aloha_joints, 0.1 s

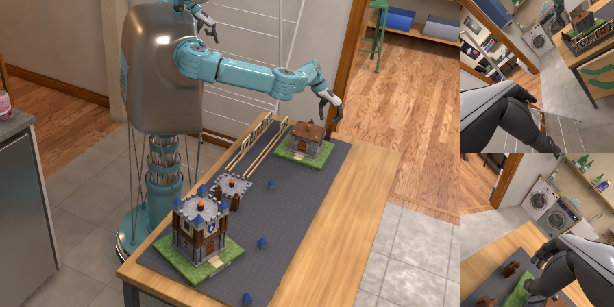R joints 87 28 -93 74 47 -81 93, 629 -232 126, -1 0 -100, 77 -64 -1, 32, tips 15 23 124, 24 70 126, 7 70 125. L joints -26 51 60 141 85 -91 -4, 288 392 234, 0 0 -100, -92 39 0, 64, tips 15 8 124, 15 -100 126, 6 -43 74. Torso joints 337. Base. Camera -339 -1626 1059, 30 76 -57, 94 -32 7
[-0.461, 0.885, 1.054, 2.457, 1.487, -1.580, -0.062, 0.67, 0.015, 0.008, 0.124, 0.015, -0.100, 0.126, 0.006, -0.043, 0.074, 1.515, 0.492, -1.627, 1.298, 0.822, -1.409, 1.623, 0.33, 0.015, 0.023, 0.124, 0.024, 0.070, 0.126, 0.007, 0.070, 0.125, 0.337, 0.000, 0.000, 0.000]

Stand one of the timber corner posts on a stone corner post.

[-0.461, 0.884, 1.054, 2.458, 1.489, -1.580, -0.062, 0.67, 0.015, 0.007, 0.124, 0.015, -0.101, 0.126, 0.006, -0.043, 0.074, 1.488, 0.398, -1.625, 1.125, 0.805, -1.331, 1.561, 0.34, 0.015, 0.024, 0.124, 0.024, 0.070, 0.126, 0.007, 0.070, 0.125, 0.337, 0.000, 0.000, 0.000]
